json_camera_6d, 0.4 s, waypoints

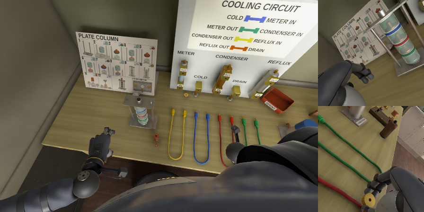R 380 262 683, 0 51 86, 99 12 -7, 19, tips 15 30 124, 24 64 125, 6 65 125, -10 42 57, -22 42 52. L -208 160 639, -2 18 98, 6 98 -18, 68, tips 15 -5 125, 23 -88 125, 6 -88 125, -10 -40 66, -21 -39 60. Base. Head -15 60. Camera 753, 0 -51 -86
{"right": {"position": [0.380, 0.262, 0.683], "rotation": [0.133, -0.855, 0.501, 0.991, 0.115, -0.067], "gripper": 0.019, "thumb": [0.015, 0.030, 0.124], "index": [0.024, 0.064, 0.125], "middle": [0.006, 0.065, 0.125], "ring": [-0.010, 0.042, 0.057], "little": [-0.022, 0.042, 0.052]}, "left": {"position": [-0.208, 0.160, 0.639], "rotation": [0.998, -0.053, 0.031, 0.058, 0.982, -0.180], "gripper": 0.068, "thumb": [0.015, -0.005, 0.125], "index": [0.023, -0.088, 0.125], "middle": [0.006, -0.088, 0.125], "ring": [-0.010, -0.040, 0.066], "little": [-0.021, -0.039, 0.060]}, "base": [0.000, 0.000, 0.000], "head": [-0.268, 1.040]}

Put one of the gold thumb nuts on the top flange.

{"right": {"position": [0.374, 0.240, 0.656], "rotation": [0.002, -0.863, 0.506, 1.000, 0.002, 0.000], "gripper": 0.004, "thumb": [0.016, 0.048, 0.118], "index": [0.022, 0.054, 0.122], "middle": [0.006, 0.056, 0.122], "ring": [-0.010, 0.042, 0.057], "little": [-0.021, 0.041, 0.053]}, "left": {"position": [-0.208, 0.160, 0.639], "rotation": [0.998, -0.053, 0.031, 0.058, 0.982, -0.180], "gripper": 0.068, "thumb": [0.015, -0.005, 0.125], "index": [0.024, -0.088, 0.125], "middle": [0.006, -0.088, 0.125], "ring": [-0.010, -0.040, 0.066], "little": [-0.021, -0.039, 0.059]}, "base": [0.000, 0.000, 0.000], "head": [-0.270, 1.038]}
